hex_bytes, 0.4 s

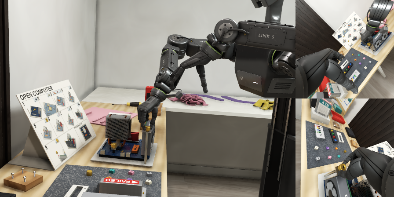R 22 356 1201, 0 100 0, -78 0 -62, 9, tips 12 24 105, 13 55 105, 5 38 58, -8 34 53, -18 33 48. L 139 162 999, 0 100 0, 95 0 -30, 81, tips 13 10 103, 18 -89 104, 3 -90 105, -11 -90 102, -24 -88 86. Base. Camera 513, 1 20 98, 100 -6 0

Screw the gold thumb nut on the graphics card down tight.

800800800800800800D677737F780687E808801800800800800800800800800800800800800800800800000800800800800800800800800800800800800800800800800800800
